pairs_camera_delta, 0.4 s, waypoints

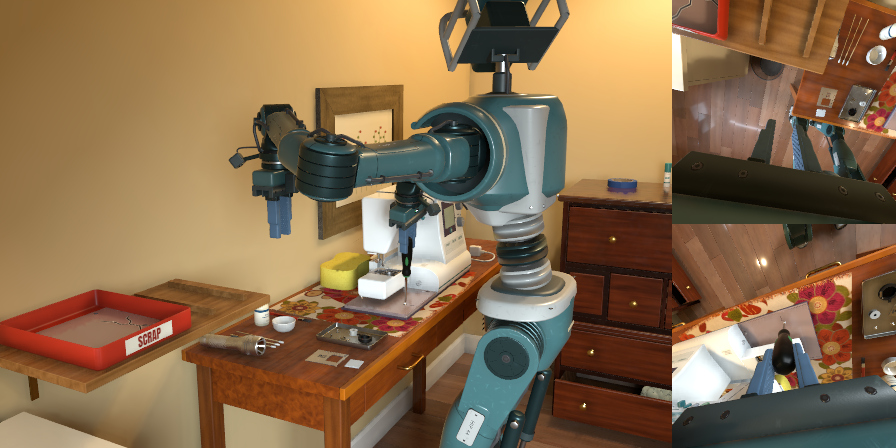R 183 56 1758, 3 89 46, -58 39 -72, 25. L -107 12 1318, 1 98 22, 48 -20 85, 24. Base. Camera 1382, -2 -98 -21

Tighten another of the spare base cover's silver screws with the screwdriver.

R: position x=+0 y=-1 z=+2 rotation rx=-1.5 ry=-45.6 rz=-23.1 grip=-25 | L: position x=+0 y=+0 z=+0 grip=+1 | base forward=+0 left=+0 turn_left=+0.0
